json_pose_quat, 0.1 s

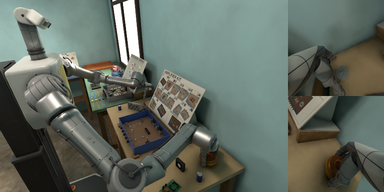R 683 -390 19, 0 0 -100, 87 49 0, 84, tips 11 2 134, 25 101 136, 6 103 136, -12 102 131. L 708 344 42, 0 0 -100, -97 -26 0, 104, tips 9 10 133, 25 -112 135, 6 -113 135, -11 -113 131. Base. Camera 214 -849 684, 31 84 -44, 92 -38 -8
{"right": {"position": [0.683, -0.390, 0.019], "rotation": [0.001, 0.503, 0.864, 0.001], "gripper": 0.084, "thumb": [0.011, 0.002, 0.134], "index": [0.025, 0.101, 0.136], "middle": [0.006, 0.103, 0.136], "ring": [-0.012, 0.102, 0.131]}, "left": {"position": [0.708, 0.344, 0.042], "rotation": [0.001, -0.792, 0.610, -0.001], "gripper": 0.104, "thumb": [0.009, 0.010, 0.133], "index": [0.025, -0.112, 0.135], "middle": [0.006, -0.113, 0.135], "ring": [-0.011, -0.113, 0.131]}, "base": [0.000, 0.000, 0.000]}

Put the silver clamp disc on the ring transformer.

{"right": {"gripper": 0.076, "thumb": [0.012, 0.007, 0.134], "index": [0.025, 0.097, 0.136], "middle": [0.006, 0.098, 0.136], "ring": [-0.012, 0.097, 0.131]}}
